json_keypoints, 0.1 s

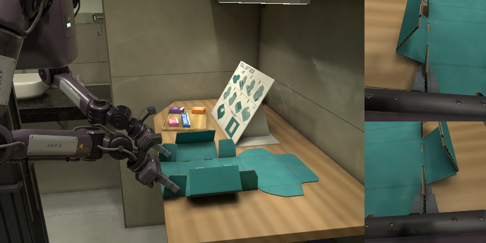R 386 -103 38, 71 1 -70, 2 -100 0, 2. L 381 127 41, 72 1 -70, 1 -100 0, 2. Base. Camera 319 -960 556, 10 93 -34, 99 -12 -3
{"right": {"points": [300.3, -104.5, 122.5, 385.6, -91.7, 38.3, 386.0, -113.9, 38.2]}, "left": {"points": [294.8, 126.1, 124.8, 381.1, 116.1, 41.2, 380.8, 138.3, 41.2]}, "base": [0.0, 0.0, 0.000]}

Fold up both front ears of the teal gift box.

{"right": {"points": [323.0, -104.5, 140.2, 393.1, -93.2, 43.0, 393.5, -113.2, 43.0]}, "left": {"points": [315.6, 126.6, 141.0, 387.6, 117.1, 44.9, 387.3, 137.1, 44.8]}}
